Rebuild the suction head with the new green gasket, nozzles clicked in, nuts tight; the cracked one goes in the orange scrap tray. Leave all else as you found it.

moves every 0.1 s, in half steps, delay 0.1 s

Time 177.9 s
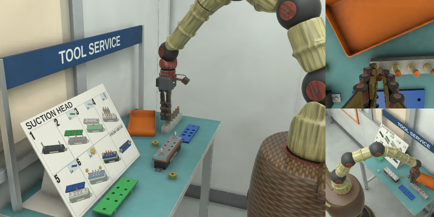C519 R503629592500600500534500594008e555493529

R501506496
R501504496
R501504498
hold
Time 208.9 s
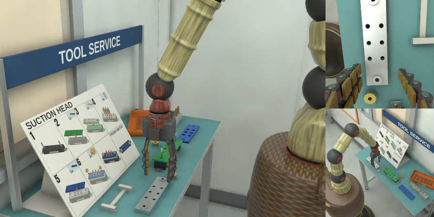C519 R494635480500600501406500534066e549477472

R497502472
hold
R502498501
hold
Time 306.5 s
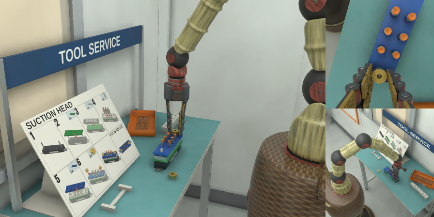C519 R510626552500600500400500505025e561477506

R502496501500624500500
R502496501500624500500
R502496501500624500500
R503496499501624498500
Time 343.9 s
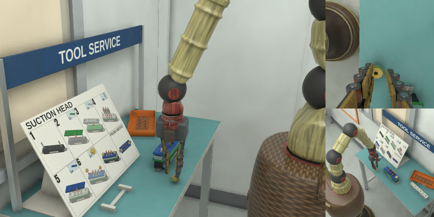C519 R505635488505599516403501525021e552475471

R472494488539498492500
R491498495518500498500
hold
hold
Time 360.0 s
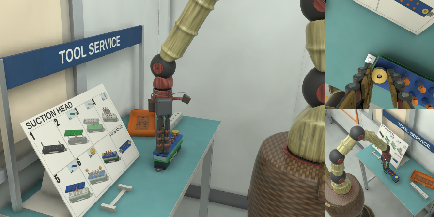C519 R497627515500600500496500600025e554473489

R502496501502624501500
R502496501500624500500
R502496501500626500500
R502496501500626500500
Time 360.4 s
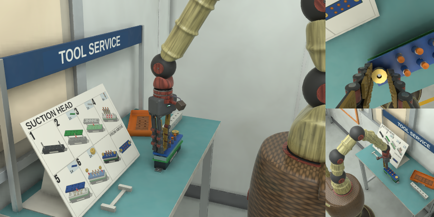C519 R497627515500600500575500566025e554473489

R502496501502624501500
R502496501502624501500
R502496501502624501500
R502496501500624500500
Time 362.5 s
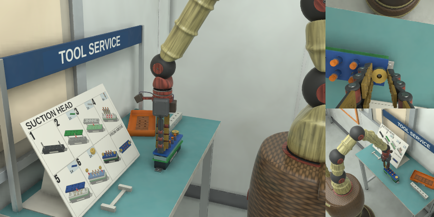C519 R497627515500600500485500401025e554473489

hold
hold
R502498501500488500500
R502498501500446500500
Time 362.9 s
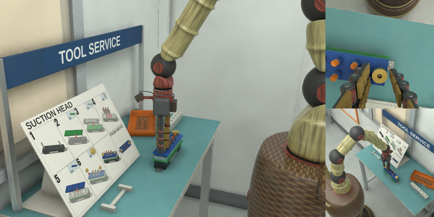C519 R497626515500600500485500401035e554473489

R503498499500402500500
R504498499499380502500
R504498501499376502500
R503496503500376500500
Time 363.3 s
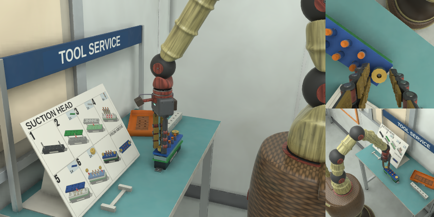C519 R497627514500600500542500409035e554473489

R504496501500376500500
R504496501498376499500
R504498501498374499500
R501498503500374500500
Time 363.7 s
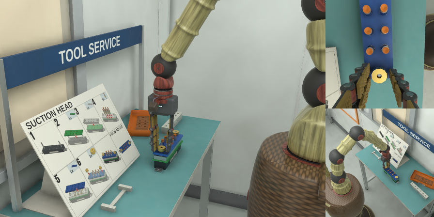C519 R497627515500600500597500476035e554473489

R501498503499376502500
R502496501498376499500
R504496501498376499500
R502496501500376500500
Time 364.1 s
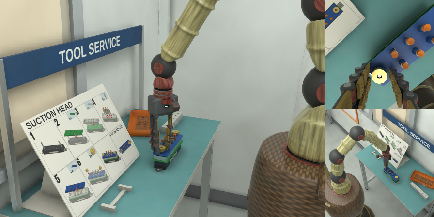C519 R497627515500600500580500560035e554473489

R501498503499376502500
R502498501499376502500
R502496501500376500500
R502496501500376500500
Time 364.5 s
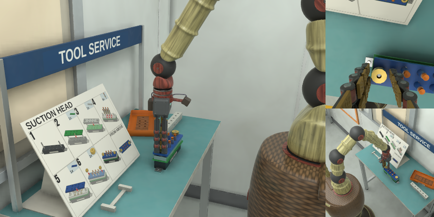C519 R497627515500600500503500600035e554473489

R500496500500376500500
R502498501497376501500
R502498501497374501500
R502498501500374500500
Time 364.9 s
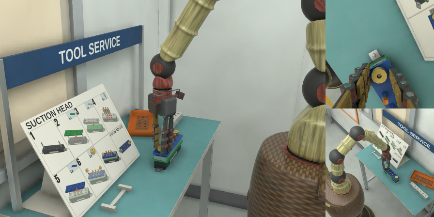C519 R497627515500600500424500565035e554473489

R503496499500376500500
R503496499499376502500
R502496501499386502500
R504498501500430500500
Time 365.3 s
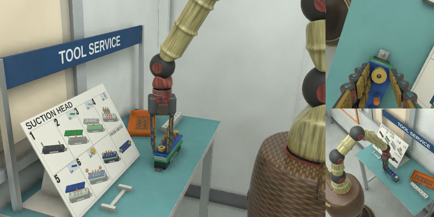C519 R497627515500600500402500481035e554473489

R502496501500474500500
hold
hold
R504498499500502500485
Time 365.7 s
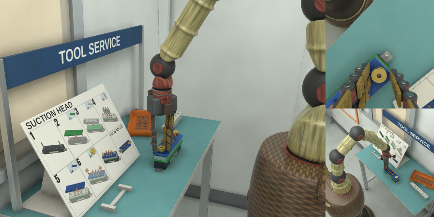C519 R497627515500600500412500452035e554473489

hold
hold
hold
hold
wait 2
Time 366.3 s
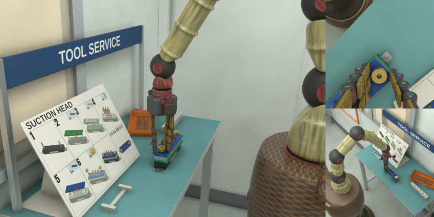C519 R497627515500600500412500452035e554473489

hold
hold
R502496501
hold
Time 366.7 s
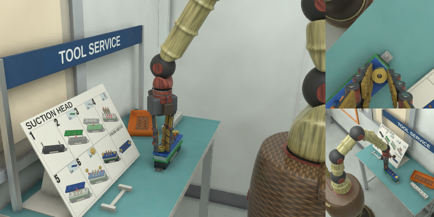C519 R497627515500600500412500452026e554474489

hold
R502496501500510500500
R502496501500554500500
R502496501500598500500
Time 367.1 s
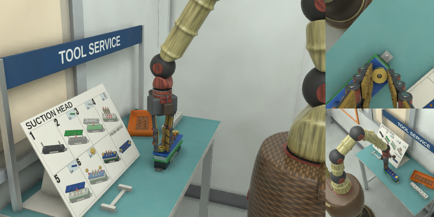C519 R497627515500600500409500458025e554473489

R502496501500620500500
R502496501500624500500
R504496501502626501500
R504496501502624501500
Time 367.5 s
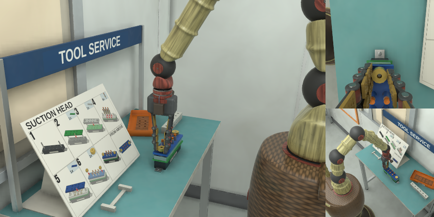C519 R497627515500600500409500540025e554474489

R502496501500624500500
R502496501500624500500
R502496501500626500500
R504496501500624500500
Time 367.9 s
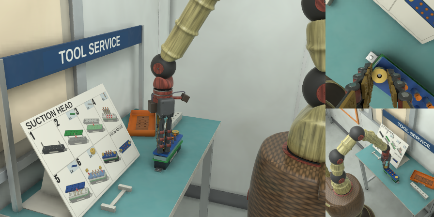C519 R497627515500600500474500597025e554474489

R504496501500624500500
R504496501500624500500
R504496501500626500500
R504496501500626500500
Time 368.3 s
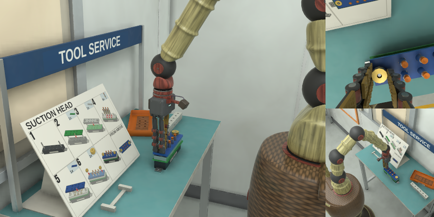C519 R497627515500600500559500581025e554474489

R504496501500624500500
R504496501501624498500
R504496501501624498500
R504496501503624499500
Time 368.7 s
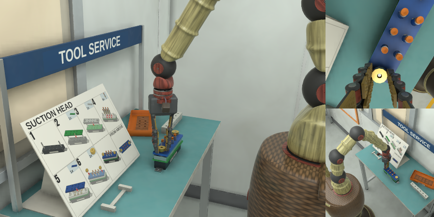C519 R497627515500600499600500505025e554474489

R504496501502624501500
R504496501502624501500
R504496501500626500500
R504496501501626498500
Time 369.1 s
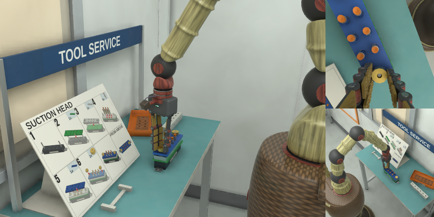C519 R497627515500600500566500425025e555473489

R504496501501624498500
R504496501501612498500
R504496501500570500500
hold
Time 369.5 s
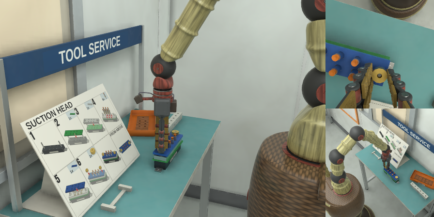C519 R497627515500600500490500401025e554474489

R504496499500504500500
hold
hold
R504496499501498498510
hold
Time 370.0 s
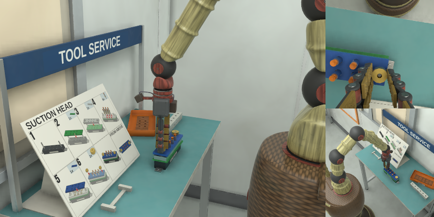C519 R497627515500600500485500401025e554474489

R504496499500500500500
hold
hold
hold
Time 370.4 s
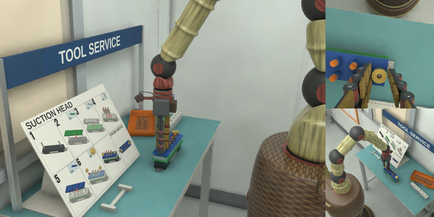C519 R497627515500600500485500401033e555473489

R501498503500488500500
R502498501500444500500
R504498501500402500500
R504496501500380500500
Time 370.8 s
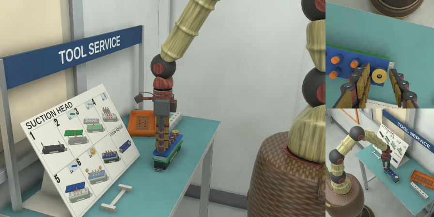C519 R497627515500600500501500400035e554474489

R504496501499376502500
R504496501497376501500
R504498501498376499500
R501498503500376500500
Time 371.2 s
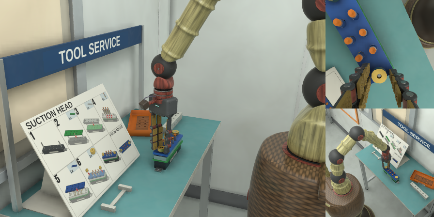C519 R497627515500600500577500436035e555473489

R502496501500374500500
R504496501500376500500
R504496501499376502500
R503498503497376501500
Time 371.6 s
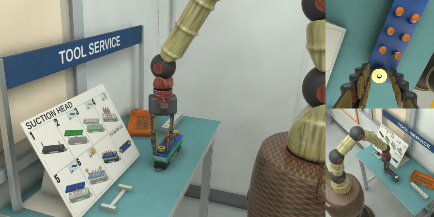C519 R497627515500600500598500520035e554474489

R501496503498376499500
R499498502500376500500
R500498500500374500500
R503498499500374500500
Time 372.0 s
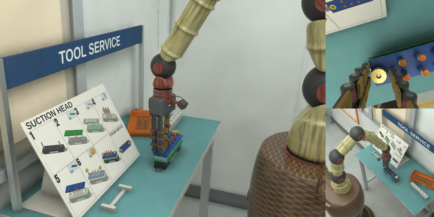C519 R497627515500600500546500589035e554474489

R502496501499376502500
R502496501499376502500
R504496501500376500500
R502496501500376500500
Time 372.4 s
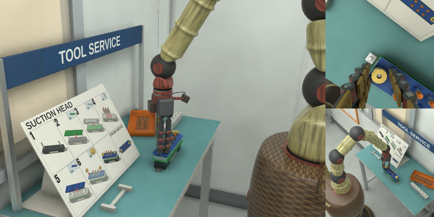C519 R497627515500600500459500591035e554474489

R502498501498376499500
R502498501498376499500
R503498499499376502500
R503496499499376502500
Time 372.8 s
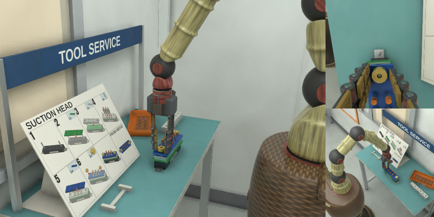C519 R497627515501600500403501526035e554474489

R504496499499386502500
R502496501500430500500
R502496501500474500500
hold
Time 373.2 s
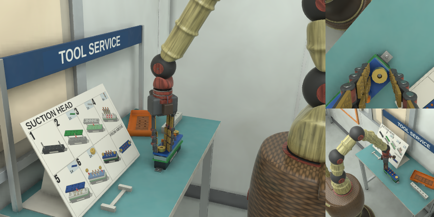C519 R497627515500600500411500454035e554474489

hold
R504498501500500500486
hold
hold
hold
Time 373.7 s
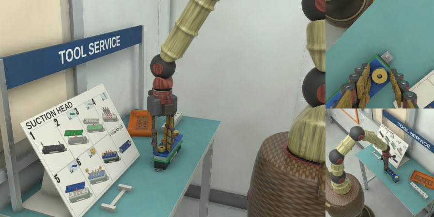C519 R497627515500600500412500452035e554474489

hold
hold
hold
hold
